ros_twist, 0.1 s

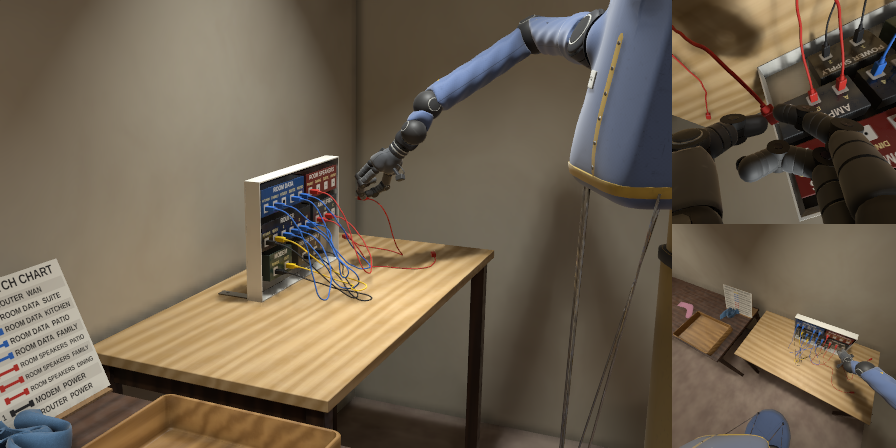R 635 -724 1055, 59 -28 -76, 71 63 32, 0, tips 0 -30 166, 15 -3 168, -15 -25 119. Base. Camera 825 1847 1573, -4 -97 -23, -100 4 0

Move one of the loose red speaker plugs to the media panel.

twist: {linear: {x: 0.124, y: -0.034, z: -0.116}, angular: {x: 0.00, y: 0.00, z: 0.00}}
gripper: {position: 0.000}
thumb: {thumb_x: 0.000, thumb_y: 0.000, thumb_z: 0.000}
index: {index_x: 0.000, index_y: 0.000, index_z: 0.000}
middle: {middle_x: 0.000, middle_y: 0.000, middle_z: 0.000}
cmd_vel: {linear: {x: 0.000, y: 0.000}, angular: {z: 0.00}}
